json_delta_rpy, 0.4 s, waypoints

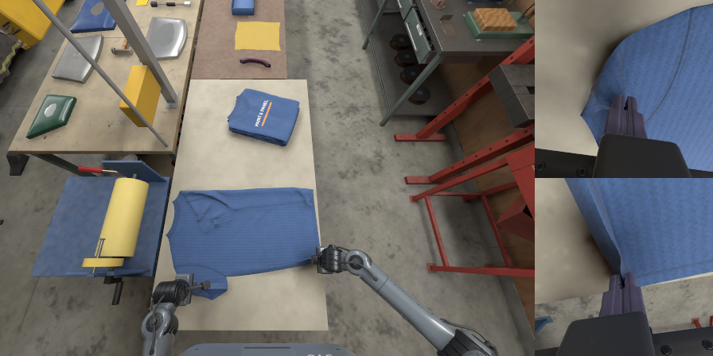R 212 -215 38, 0 0 -100, 100 -1 0, 4. L 119 291 74, 1 0 -100, 100 0 1, 2. Base. Head 0 69. Camera 216 0 980, 36 0 -93, 0 -100 0

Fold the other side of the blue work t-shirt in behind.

{"right": {"position": {"x": 19.2, "y": -0.1, "z": 15.9}, "grip": 0.00}, "left": {"position": {"x": 50.5, "y": -1.3, "z": 46.5}, "rotation": {"roll": 0.0, "pitch": 0.0, "yaw": 0.1}, "grip": 0.04}}
